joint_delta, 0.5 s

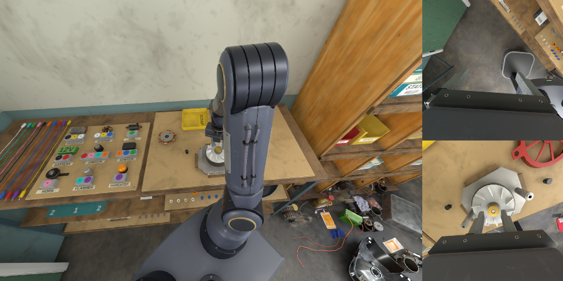R joints -36 19 -73 121 3 42 24, 321 -369 150, 0 0 -100, -86 -51 0, 38. L joints 21 -3 -6 94 -18 80 -25, 325 441 327, 0 0 -100, 0 -100 0, 110. Torso joints 583. Base. Head -43 52. Camera 26 -50 739, 45 -42 -79, -68 -73 0

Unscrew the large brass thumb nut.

R588535568513545447457500 B500500500
